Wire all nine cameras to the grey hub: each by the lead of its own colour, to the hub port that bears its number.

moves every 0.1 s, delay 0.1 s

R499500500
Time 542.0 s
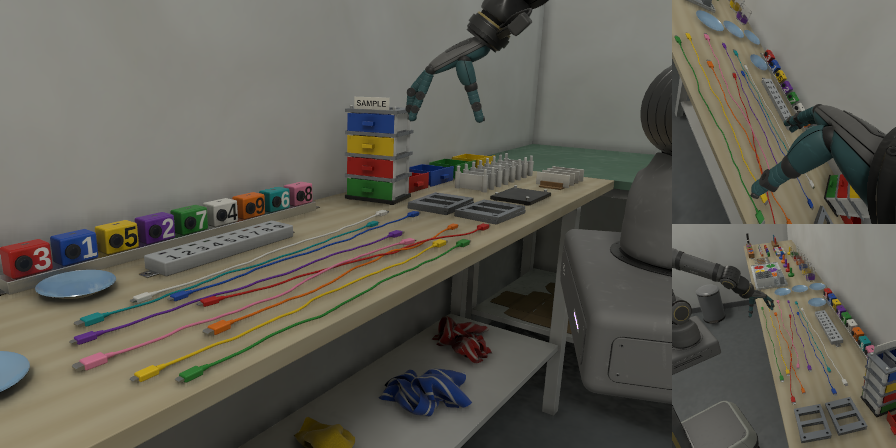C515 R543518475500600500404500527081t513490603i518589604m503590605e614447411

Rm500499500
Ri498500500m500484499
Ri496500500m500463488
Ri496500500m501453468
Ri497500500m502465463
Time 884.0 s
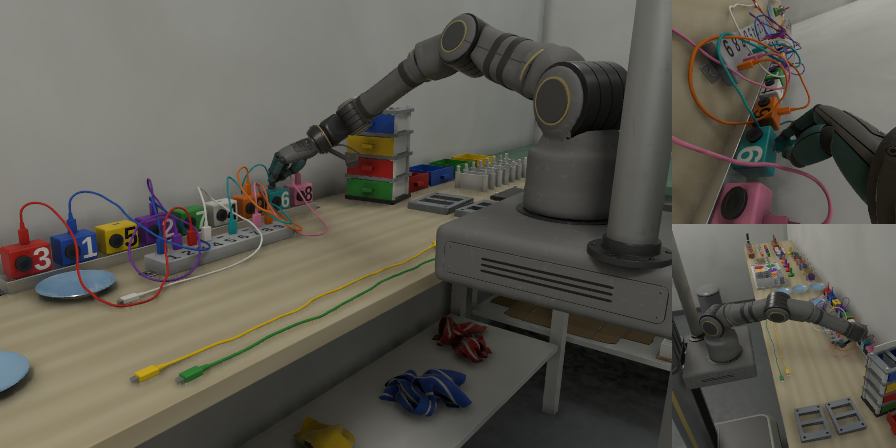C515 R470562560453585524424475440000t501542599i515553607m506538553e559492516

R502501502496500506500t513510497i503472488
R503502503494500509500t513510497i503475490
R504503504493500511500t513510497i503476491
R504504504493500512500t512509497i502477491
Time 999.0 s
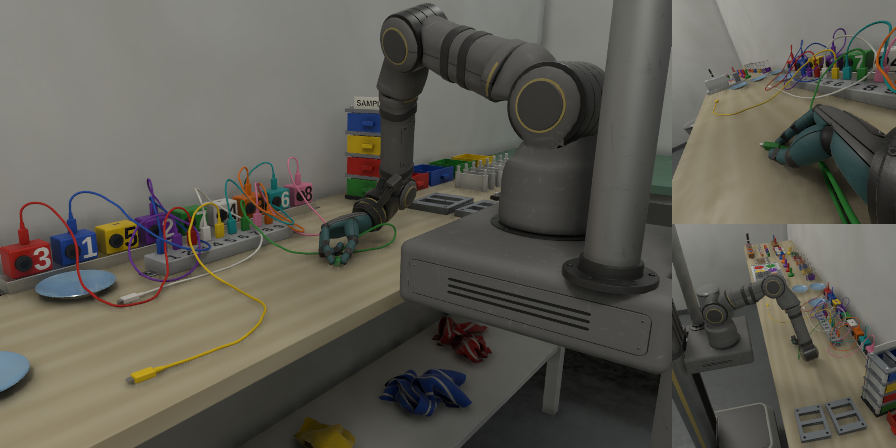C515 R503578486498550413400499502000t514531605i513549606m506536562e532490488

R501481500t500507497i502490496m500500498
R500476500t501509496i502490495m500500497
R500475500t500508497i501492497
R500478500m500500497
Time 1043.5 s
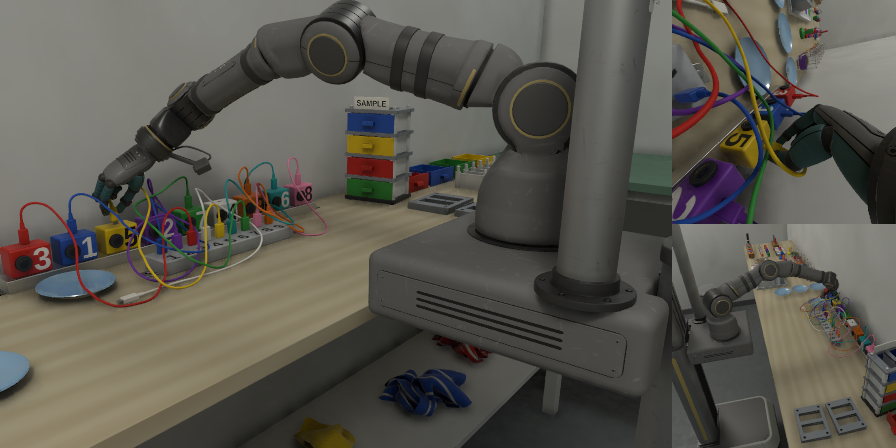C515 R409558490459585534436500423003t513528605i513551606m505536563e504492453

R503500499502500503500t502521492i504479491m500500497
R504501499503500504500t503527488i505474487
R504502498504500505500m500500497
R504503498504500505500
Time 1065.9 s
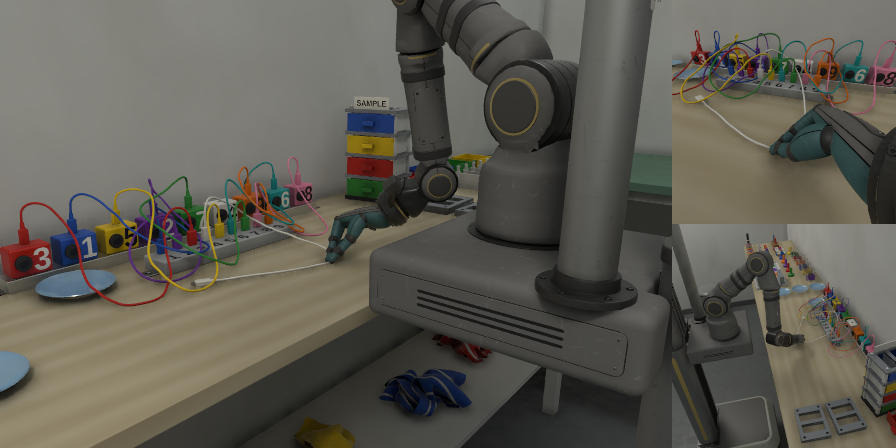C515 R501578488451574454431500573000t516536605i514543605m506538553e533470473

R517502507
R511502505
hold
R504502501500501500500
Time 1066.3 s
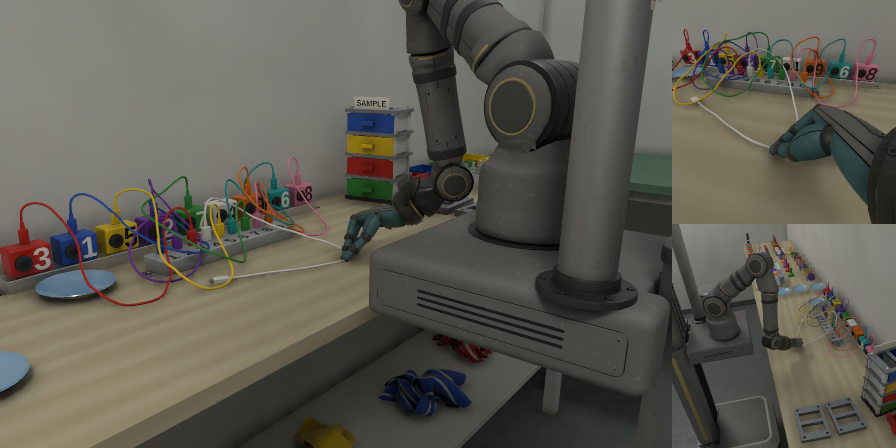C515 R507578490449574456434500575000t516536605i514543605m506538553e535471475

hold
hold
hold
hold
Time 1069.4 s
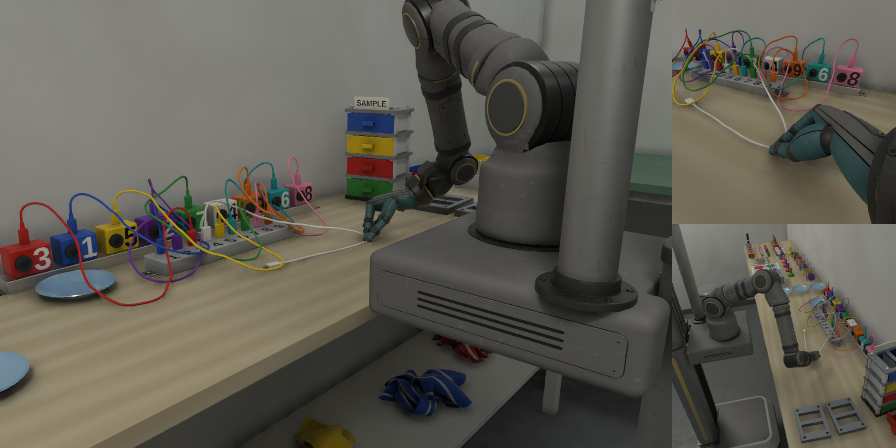C515 R517578519459574447420500561000t516536605i514542605m506538553e540483486

R505502526
R504502526
R503502524
R502502522
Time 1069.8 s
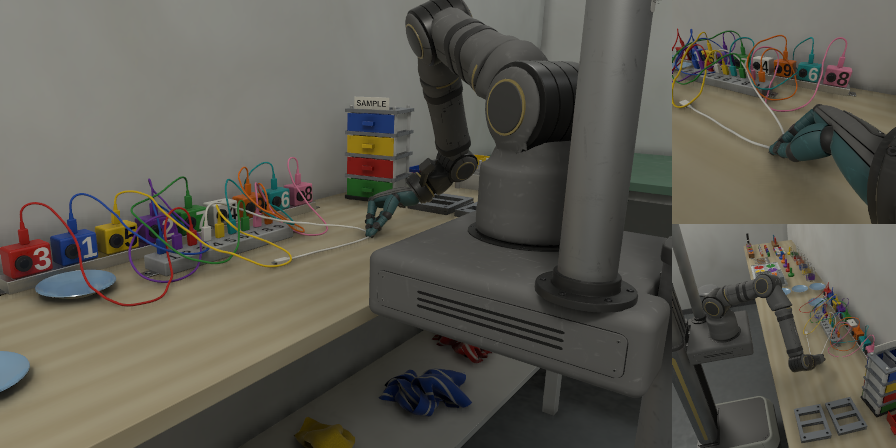C515 R519578526459574447420500561000t516536605i514542605m506538553e541487488

R502502518
R502502513
R501502508
hold
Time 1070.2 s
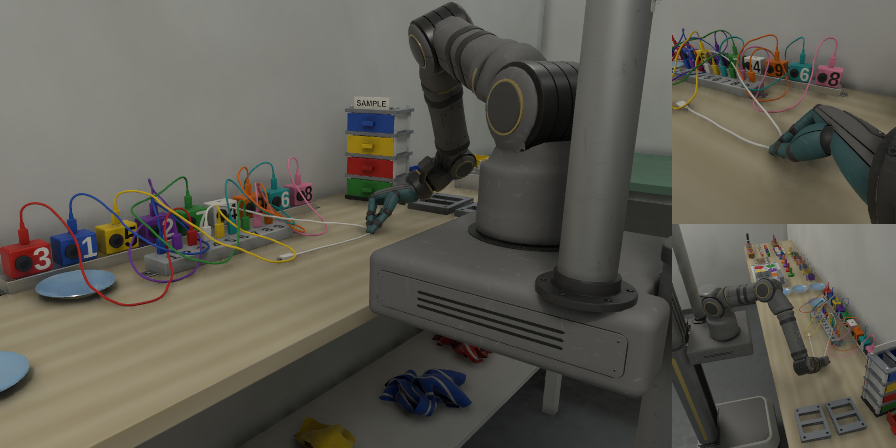C515 R519578532459574447420500560000t516536605i514542605m506538553e543490490

hold
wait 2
R501501501500500500500
R501500500t498508497i501493497m500499502
R501499500t497496499i499505500m500500505
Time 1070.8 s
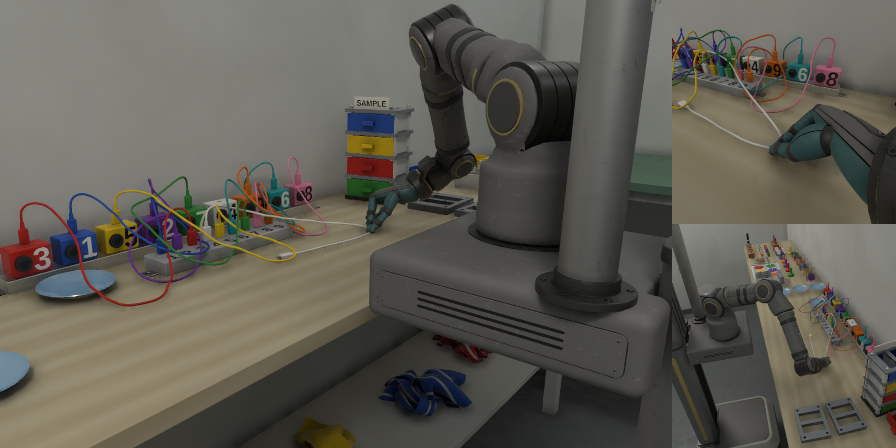C515 R519578532459574447420500561000t516536605i514542605m506538553e543491490

R501497500t497488499i499513500m500499508
R499493498500501500500t497486500i498514500m500499507
R496488494499502501500t498489500i499513500m500499503
R488484486497504503500t499495500m500500502
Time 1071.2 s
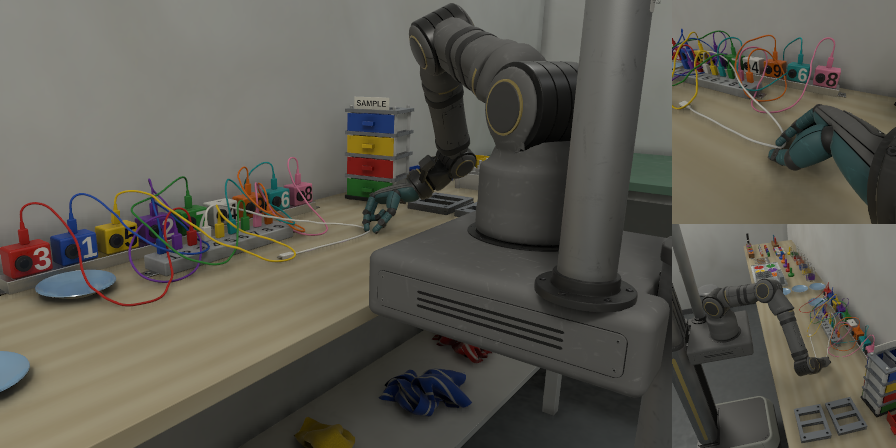C515 R519577532459574447420500561005t513527604i513552605m506536560e543490490

R480482476496507506500t500499500i500501500
R470484464494509508500i500498500
R464488455492511510500
R459493449490511510500
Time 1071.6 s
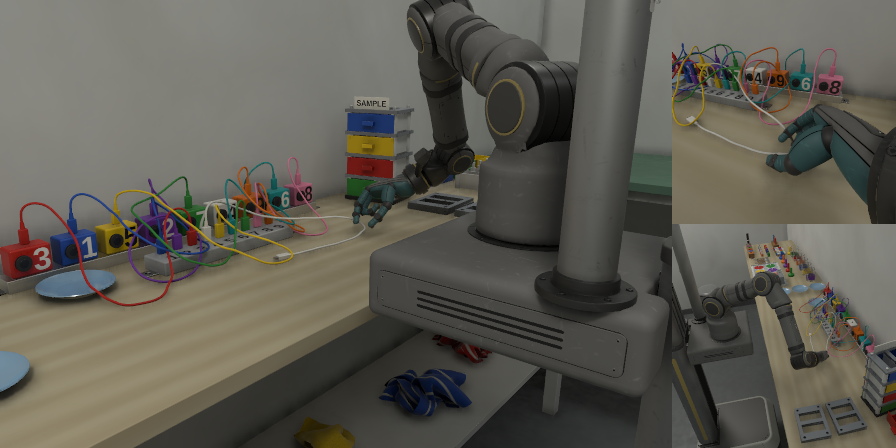C515 R514572527453570447424498565012t513522604i513558605m506536562e541483487

R457497446489510510500e486483483
R457500447490509509500
R459502450490507508500
R464503457492505507500
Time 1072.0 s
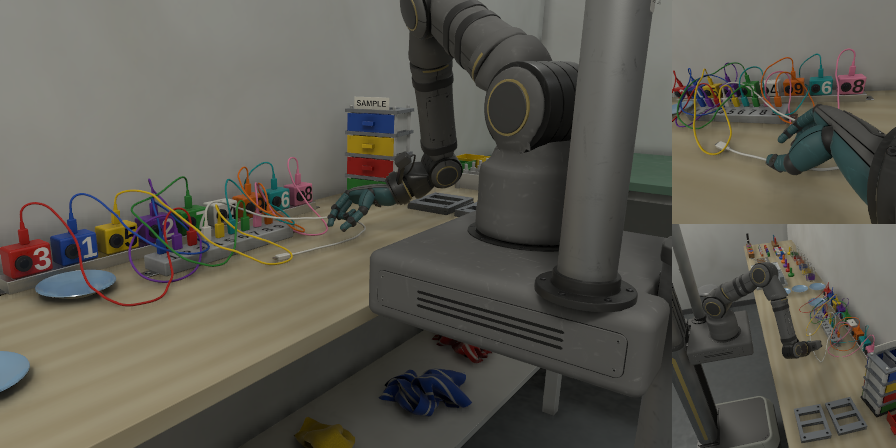C515 R501570511440559446433498574012t513522605i513557605m506536562e537477481

R471504464493503505500
R479504474
R486503482497501502500
hold
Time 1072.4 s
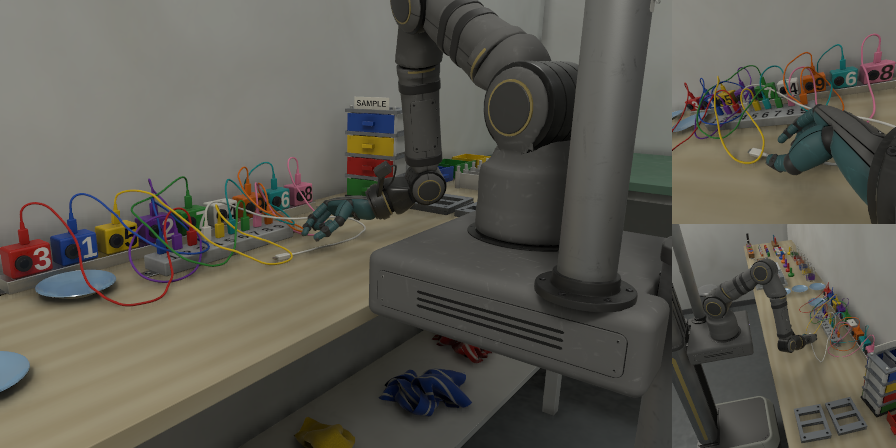C515 R491571498434551445436500577012t513522605i513556605m506536562e534476479

R496501495
R499500499500500500500
hold
hold
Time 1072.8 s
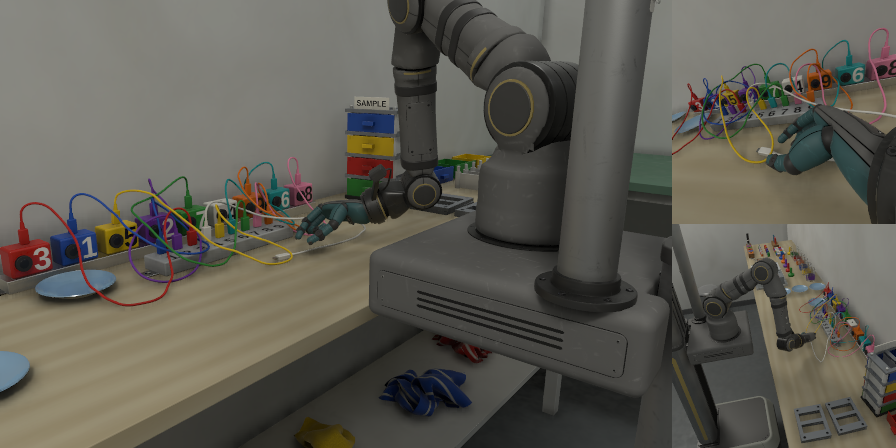C515 R489572496433550445437500577012t513522605i513556605m506536562e533477479

R497503501500501500500t500497500i500503500
R494506501500502500500t500496500
R490511502500503500500t500497500i500503500
R488515502500503500500
R489516501500503500500
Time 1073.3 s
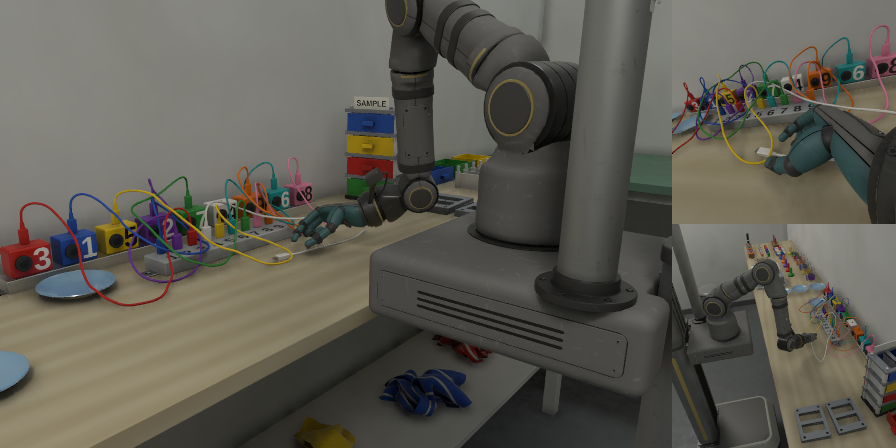C515 R487574496432550446438500578017t512519605i513560605m506536562e533478479

R491515500
R492510498
R491505495
R491502494
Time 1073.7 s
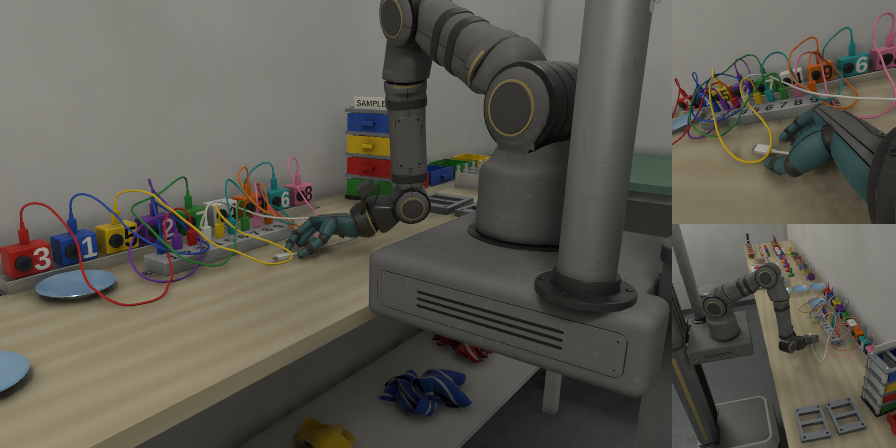C515 R484578496431550448440500580017t513519605i513560605m506536562e531482480

R490500493
R491498493
R491495493
R490492493
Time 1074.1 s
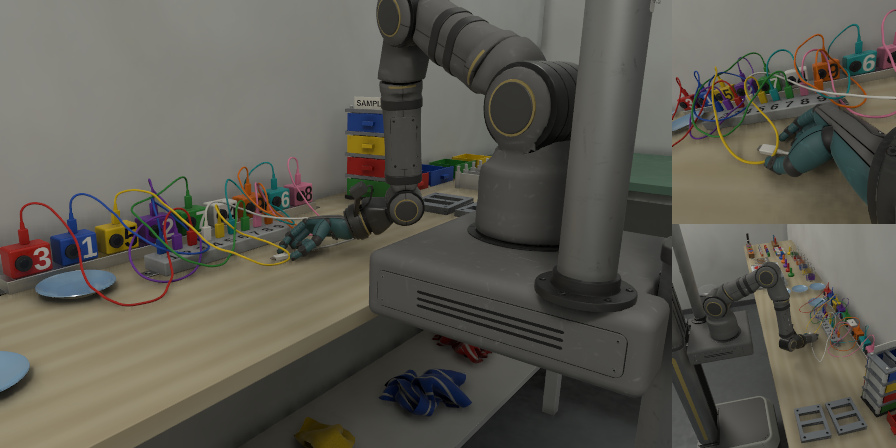C515 R481578494431550448440500580017t513519605i513560605m506536562e530482480

R489489492
R487490491
R485493489
R484497488
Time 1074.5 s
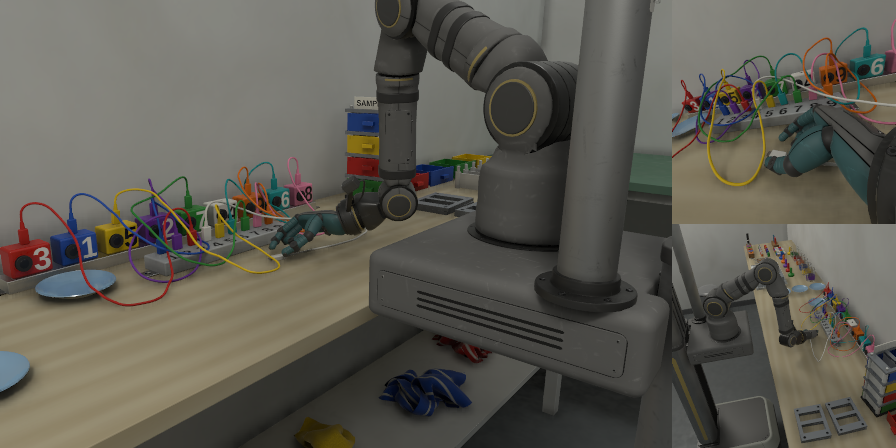C515 R478575491431550448440500580017t513519605i513560605m506536562e529479477

R484499489
R489500492
hold
hold
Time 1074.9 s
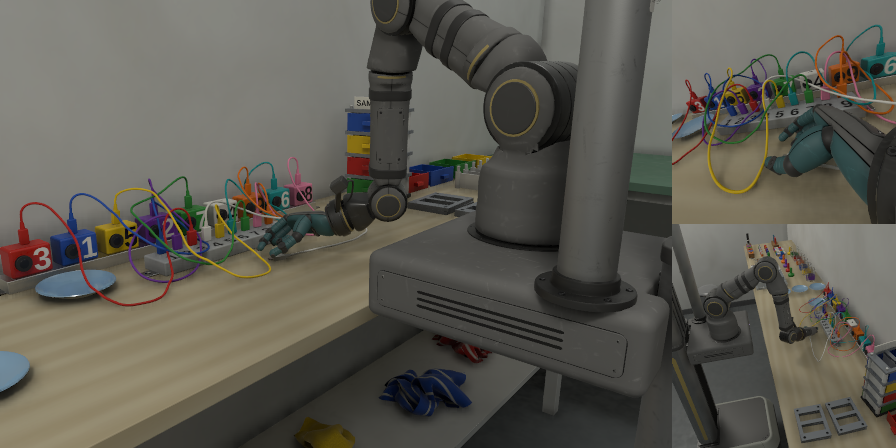C515 R473575488431550448440500580017t513519605i513560605m506536562e528478475

hold
hold
R503499502t500504500i500498500
R506498503500501500500t500503500e499498499
R512497506500502500500t500507499i500494499m500500498
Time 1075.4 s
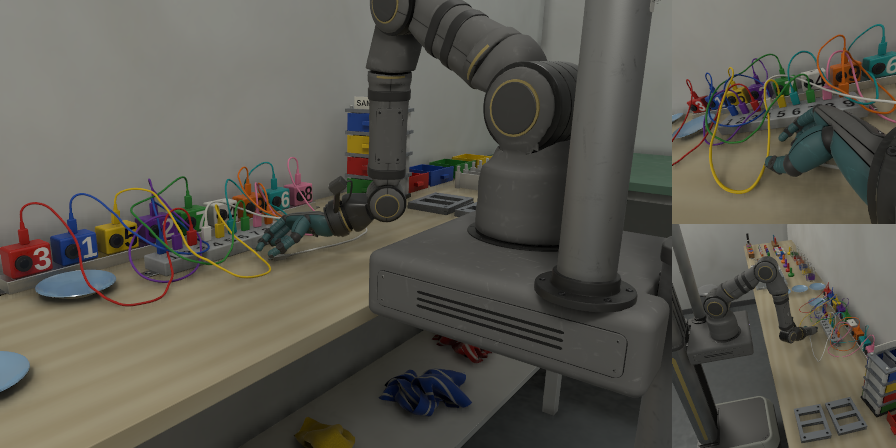C515 R473575488431550448440500580015t513521605i513559605m506536562e527478475

R517496507500502500500t500501500i500499500m499500500
R520496509500502500500t500504499i500497499
R520496509500502500500t500499500i500500501m500500501
R516497507500502500500t500502500i500498500
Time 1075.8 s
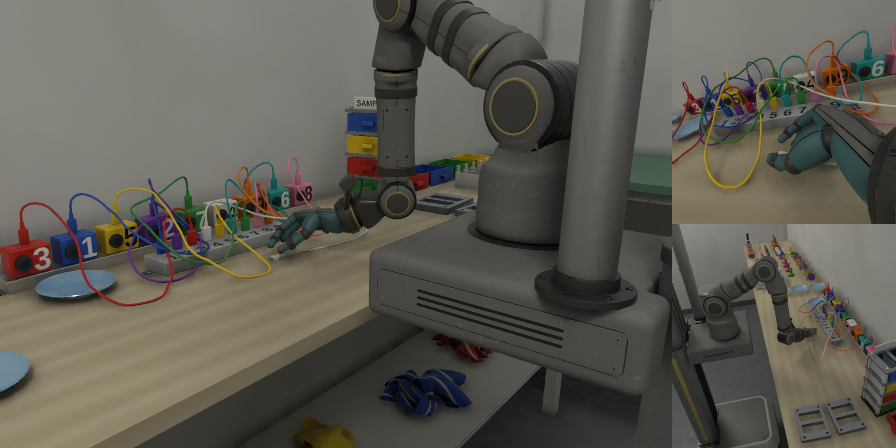C515 R478574490430550449441500581009t513524604i513556605m505536562e528477476

R512498505t500505499i500494499m500500498
R508499503t500498500i499500500m500500501
R504499502i500502501m500500501
Ri500503501
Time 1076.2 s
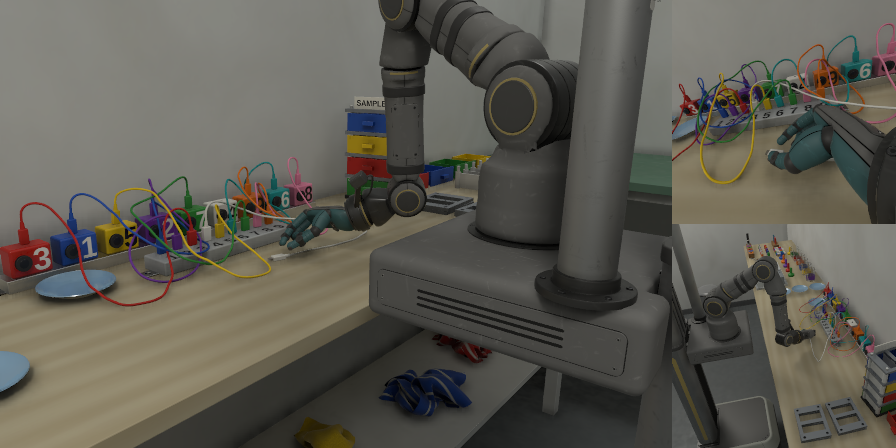C515 R482573492429550450443500582007t513525604i513554605m505536562e530476476

hold
hold
R497503501t500500501
R495506502
R493511502
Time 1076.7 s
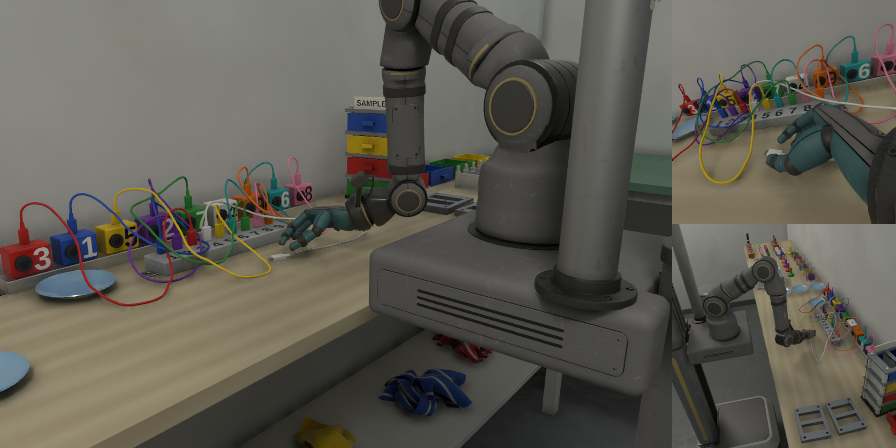C515 R482573492429550450443500582011t513522605i513556606m505536562e530476477

R493514502t500501500
R495514501
R497511500
hold
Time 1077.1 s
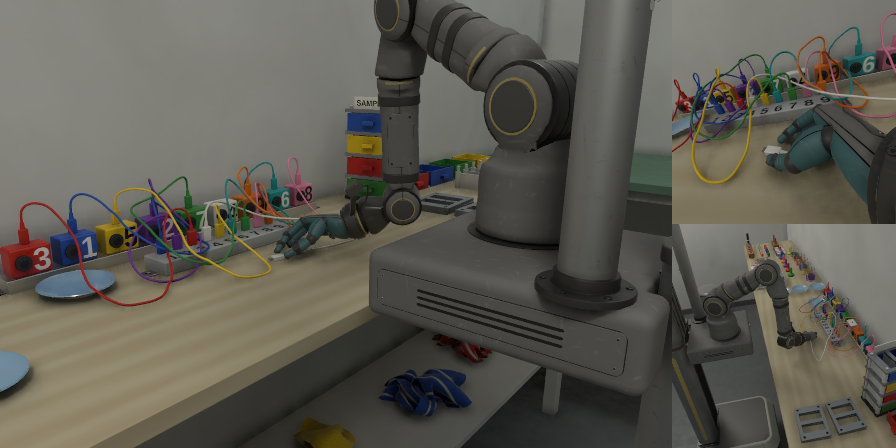C515 R480577492429550450443500582011t513523605i513556606m505536563e529480478

R499503500
hold
hold
Rt499504500i500497500
R499501499t499506500i500495500
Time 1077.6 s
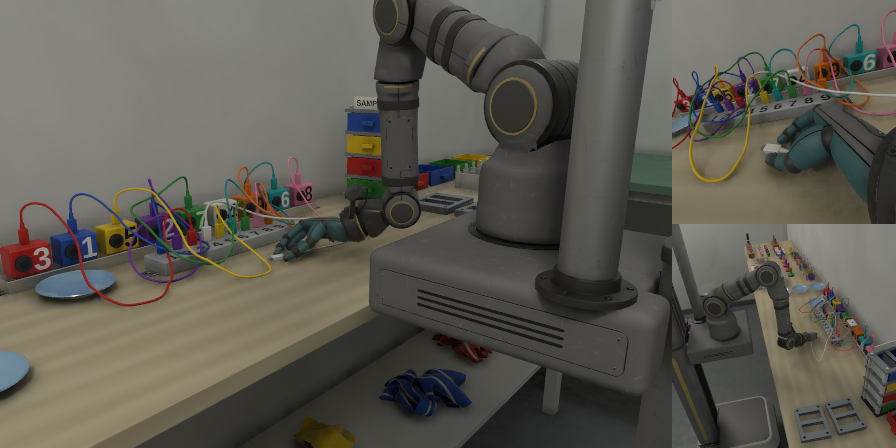C515 R480578492429550450443500582010t514523605i513555606m505536563e528481479

Ri500494500
R499501499t499506500i500493500
R499499499t498506499i500493499
R499495499t499503499i500496499
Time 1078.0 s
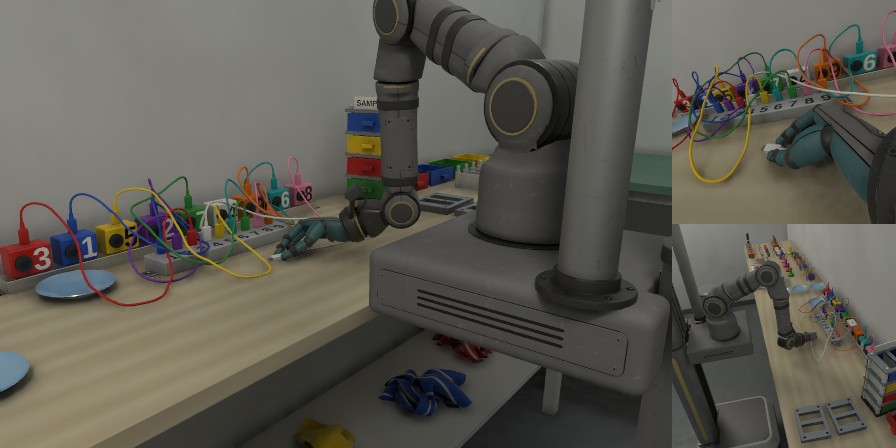C515 R479578492429550451443500582003t514528605i513551606m505536563e528481479

R500486500503498499500t500507497i501492497m500500499
R500475500507495500500t501511496i502489496m500500497
R501462502513490499500t500507498i501493498
R501454502519485499500i501495498m500500497
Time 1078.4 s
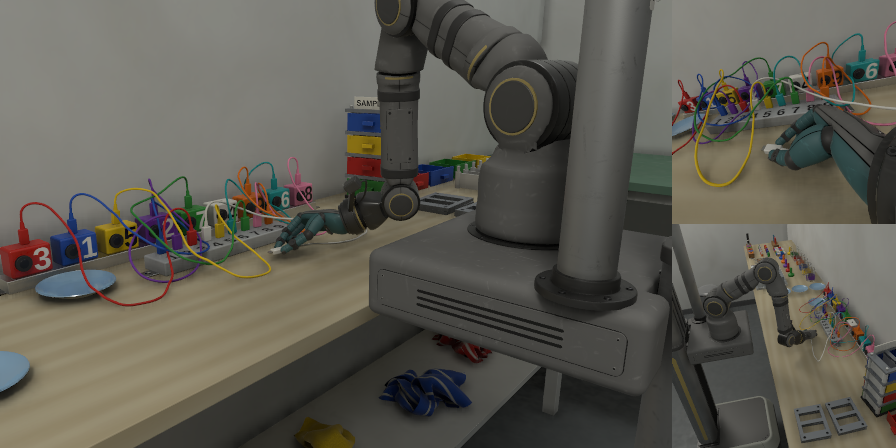C515 R479574492430552451441497580002t513529605i513550606m505536561e529478477

R502449503524481499500i501494498m500500497
R502448503527478499500t501508498i501493498
R502448504529477499500t501509497i501491497m500500497
R501449505530476499500t501510497i501490497
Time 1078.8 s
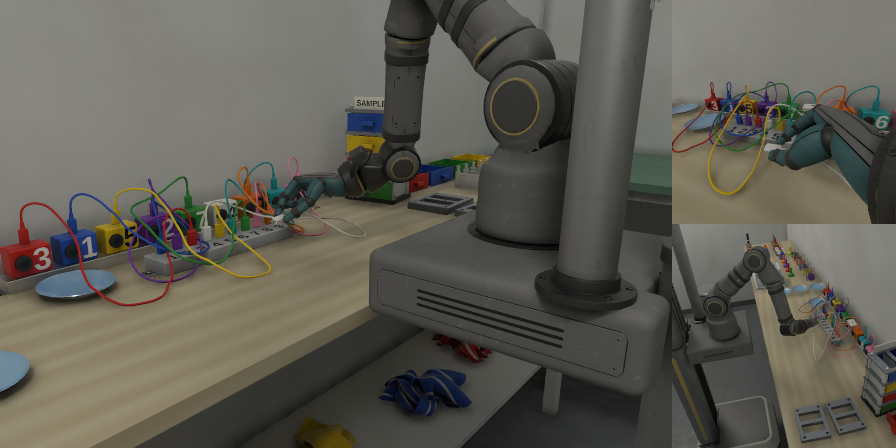C515 R480559493441565453426480564002t513529605i513550606m505537558e533466469

R499451508531476499500t501506498i501493498m500500497
R495453511531476499500i501494498m500501499
R490457516531476499500
R484463521531476499500m500500501
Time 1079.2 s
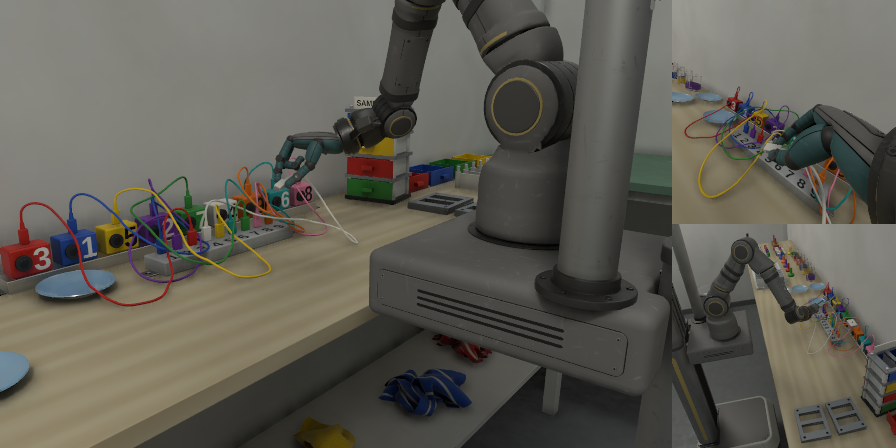C515 R480545496452580463413464534002t513529605i513550606m505537555e539458461

R478470526530477499500
R474478530530477499500
R470484532530477499500t500507498i501492498
R468490533531476499500t500509498m500500499
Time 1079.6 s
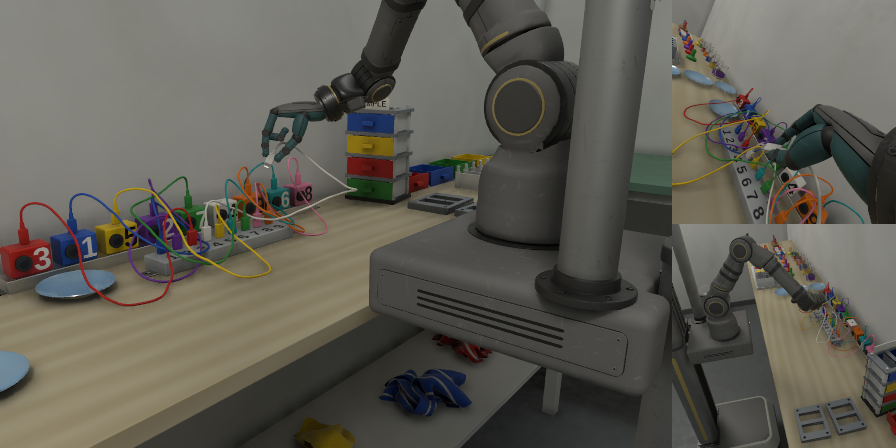C515 R474536504461590480408460498002t514529604i513550606m506537556e539457459

R467495533531476499500t501510497i502490497m500501498
R467500533531476499500i502489496
R468506531531477499500t501511496i502488496m500500498
R469512530531477499500
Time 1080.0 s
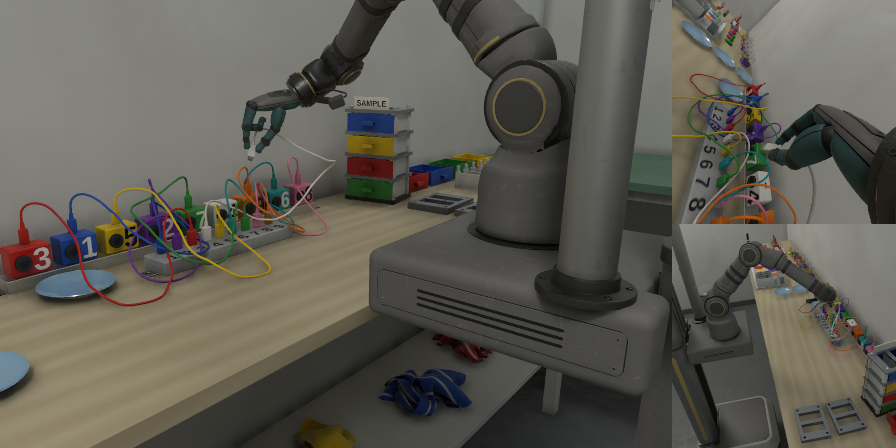C515 R464535515465594500413467463002t514529605i513550606m506538554e533462464

R470520527531477499500t501512496m500500499
R472527524531477499500
R475533521528479499500
R478536518524483499500
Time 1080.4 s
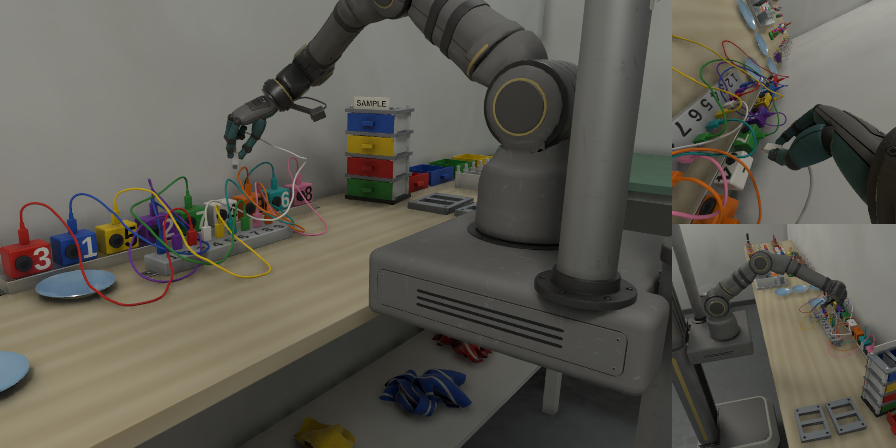C515 R454541524463590522426486434002t514529604i513550606m506538553e526472469

R481535516517488500500
R484531513511492500500
R489524510t501510497i502490496
R493517507t501511497i502489496
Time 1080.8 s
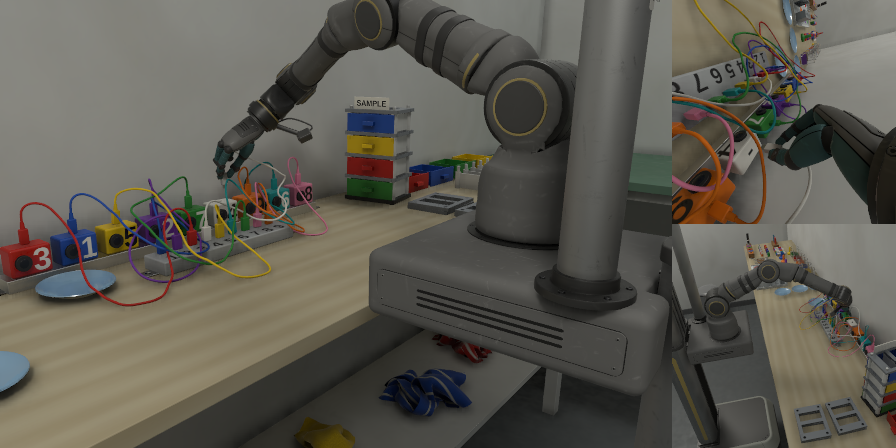C515 R448551529460585533436499423002t514529604i513550606m506538553e521482473

Rt500507498i501492498
R498504502t500505499i500495499m500500501
Ri500494498m500500502
Rm500499502
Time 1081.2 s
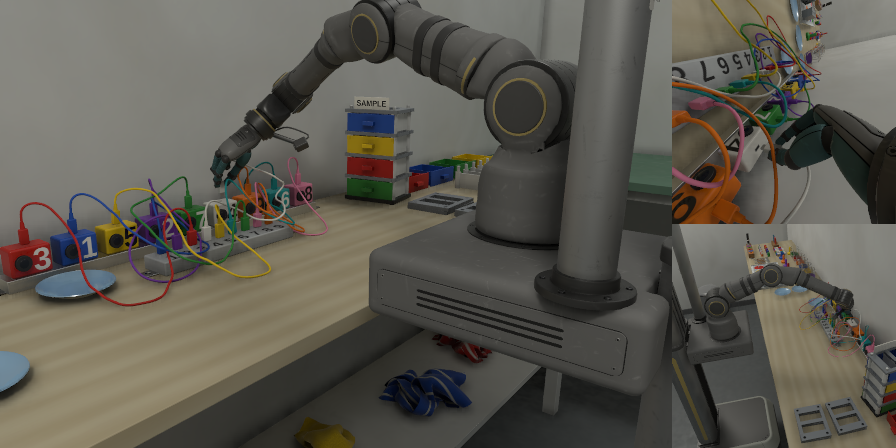C515 R447555530459585533436500423003t514529605i513550606m506538553e520486475

Rt499506498i501493498m500499502
hold
hold
R500501501501498501500t500507498i501492498
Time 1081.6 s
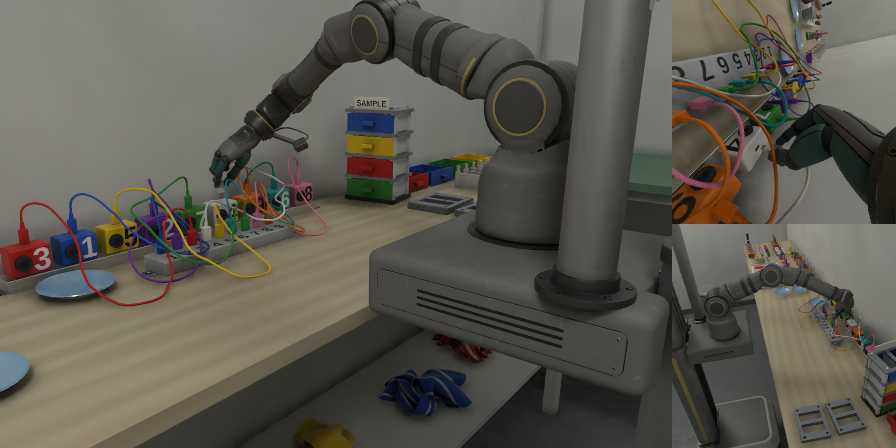C515 R447555530459585534436500423002t513528605i513550606m506537555e520487475

R499502501502497502500
R499504502503496502500
R498505502503496502500
R499505501
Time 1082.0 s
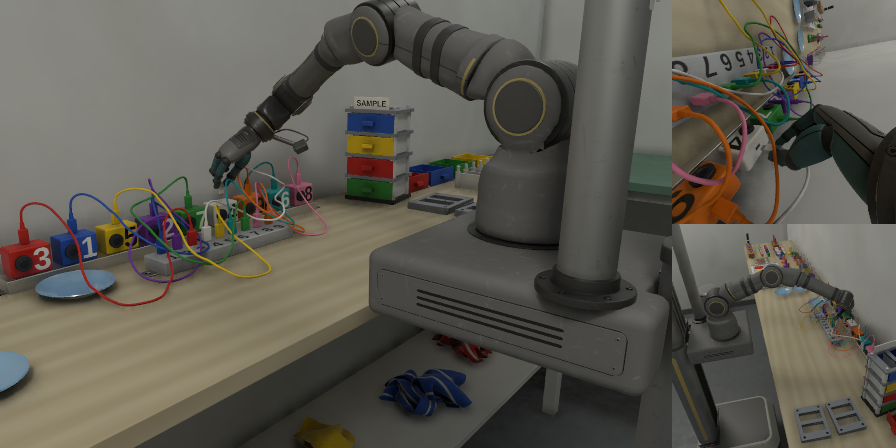C515 R446555531457584534439501421002t513528605i513550606m506537556e520487475

R499505500
R500504500
R500503500
R500504500
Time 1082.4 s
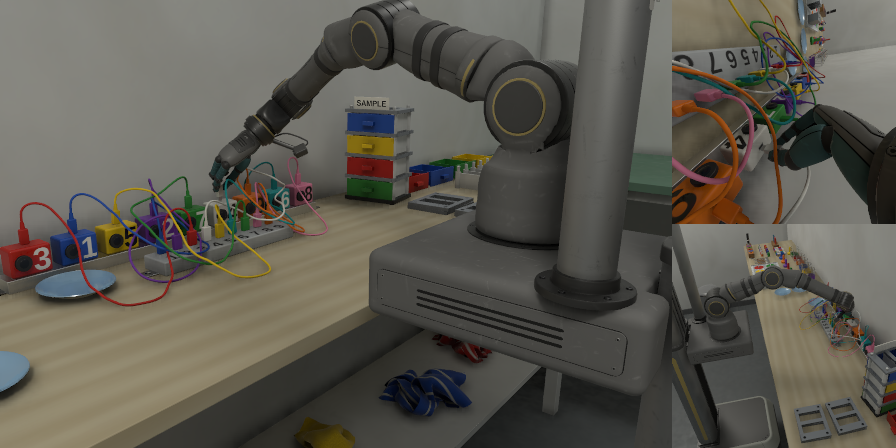C515 R446557531456583534440501420002t513528605i513550606m506537556e520489476

R500504500
R500504501499500501500
R501503502498501501500t500508498m500501499
R501503503498502501500t501510498i502490497
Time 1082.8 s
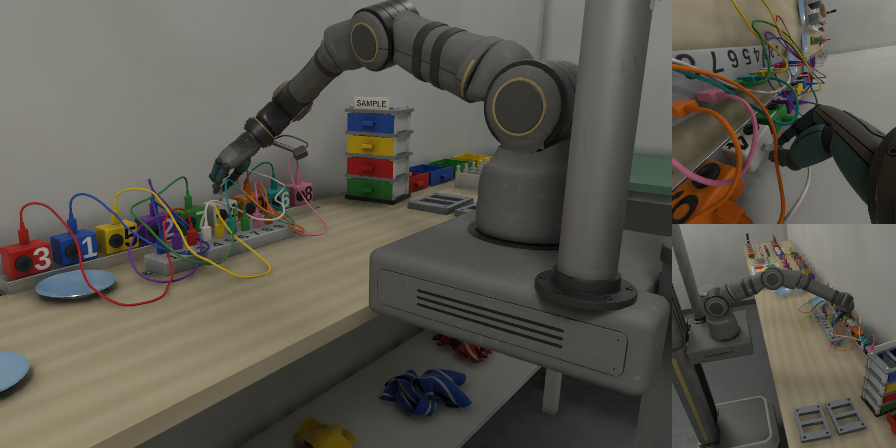C515 R446558531455583534440501420002t512529605i513550606m506537556e520489476

R501503502498502501500t501511497i502489496m500501498
R501503500t502512496i502487495
R501503498498502501500t502513496i502486495
R500503497t502515495i503485494m500500499
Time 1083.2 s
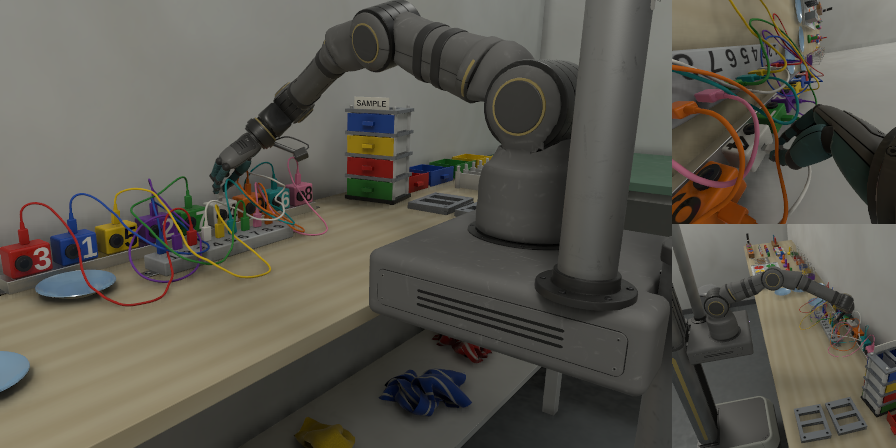C515 R446558531455583533439498421002t512529605i513550606m506538554e520490476

R500503498
R500503501499501501500
R500503505499501501500
R500503505498502501500
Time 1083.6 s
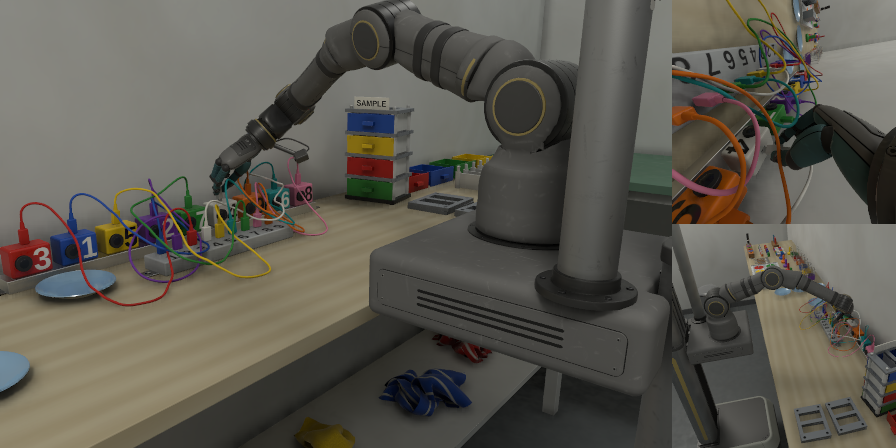C515 R446558530454583533438497422001t510530604i514549606m506538553e520489476

hold
R501503502
R501503501
hold
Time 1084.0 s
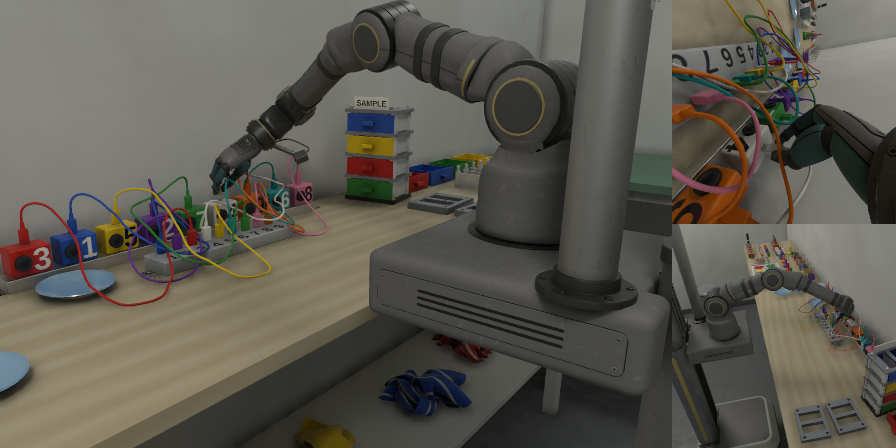C515 R446558531454583532437495423001t510530604i514550606m506538553e521490477

hold
R502503501497501502500
R503503502494502504500i502484494
R504502503491503507500
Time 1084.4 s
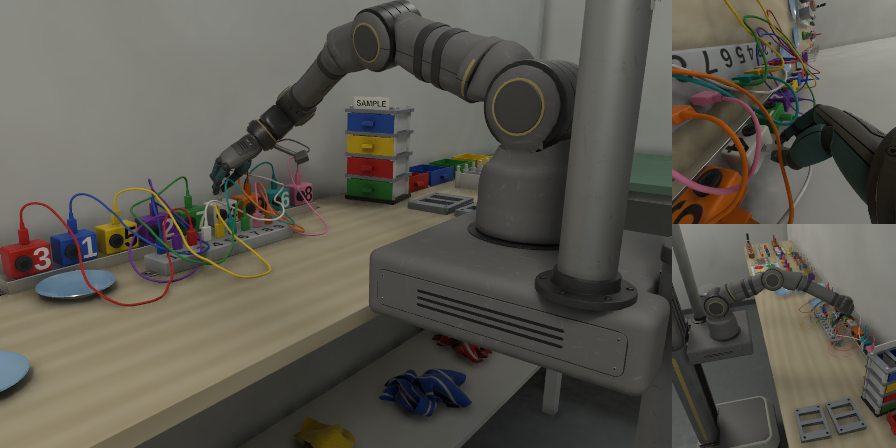C515 R446558531453583532436493423001t510530604i515550606m506538553e521490477

R505502504490503508500i501484494
R504503504491503507500
hold
R501503502
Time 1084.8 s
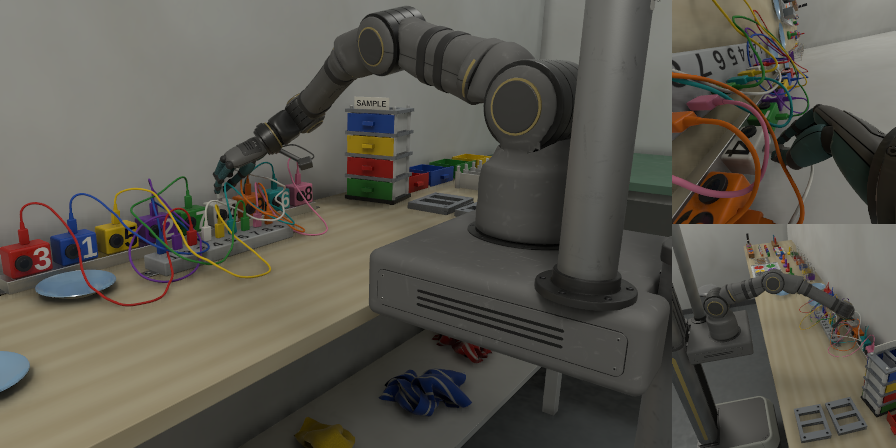C515 R447558531448581525435481426001t510531604i513550606m506538553e523491479

R499503502501501499500
R498503501503501497500
R498503500504501496500
R499504499503500496500
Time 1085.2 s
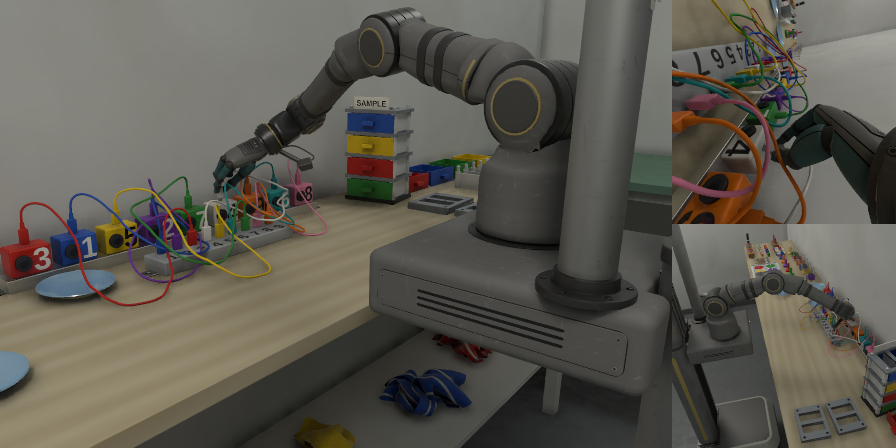C515 R446558532448581526434482427001t510531604i513550606m506538553e523492480

hold
hold
hold
R501504500499502500500t505516494i504481493
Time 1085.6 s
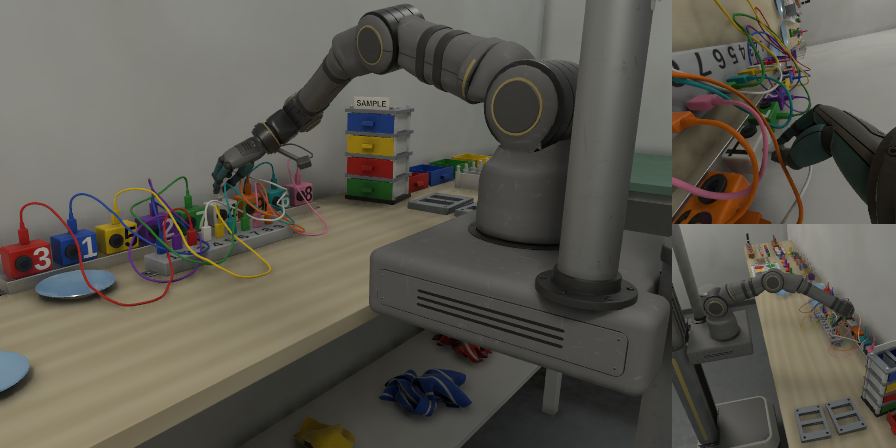C515 R446558531450582528434485426001t509531604i513550606m506538553e522491479

R502504499498503501500t505519493i504479492
R502504499498504501500i499479491
R502502501498504502500
R499501502498503501500t505508498i499485494
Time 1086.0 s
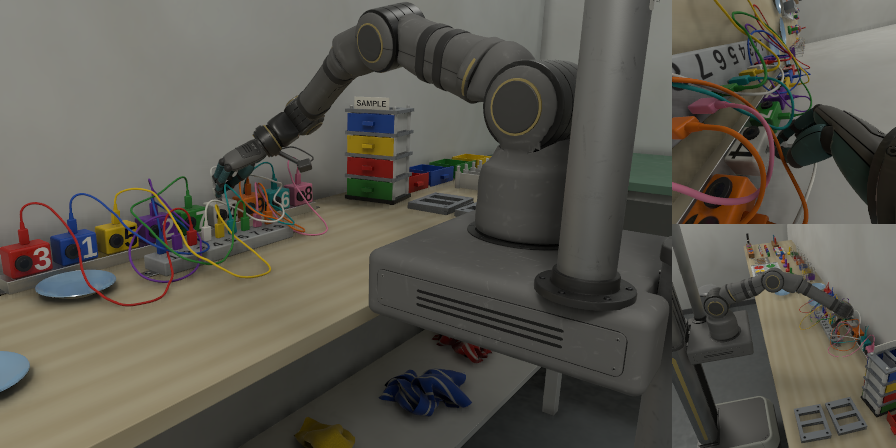C515 R447559531450582528432483428000t509537602i517549606m506538553e522490479

R498502503t505503500i498489496
R497502503
Rt505507498i501487495
R501502500t504510496i502485494
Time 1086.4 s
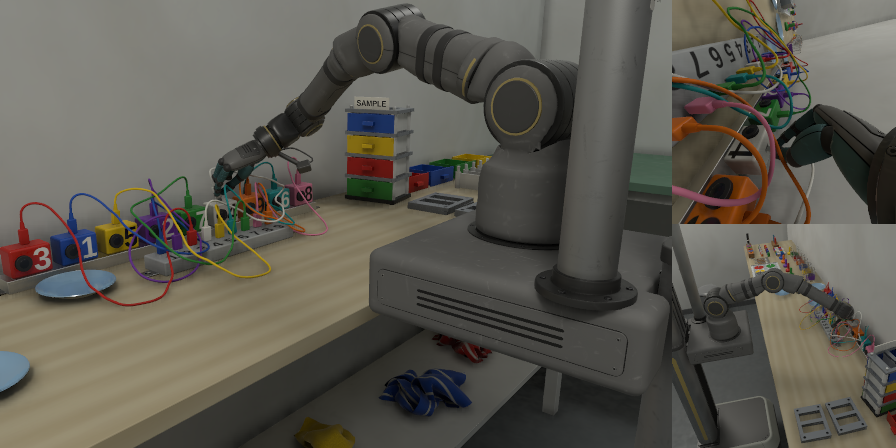C515 R446560532450582527431481430000t511534604i514548606m506538553e522490479

R503502498t504513495i503483493
R504502498t504514494i504481492
Rt504515493i504480491
R500502501t504516493i504479490
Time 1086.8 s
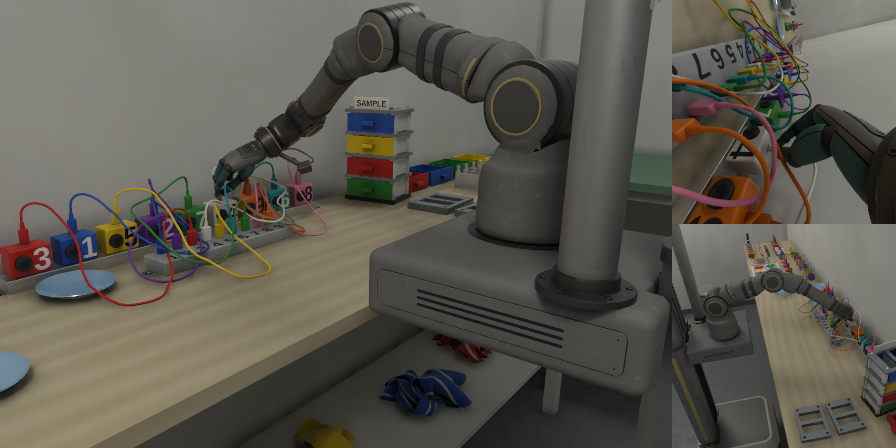C515 R447560531450582528431481430000t511535603i513548606m506538553e523490479

R498502502
R498503502
hold
hold
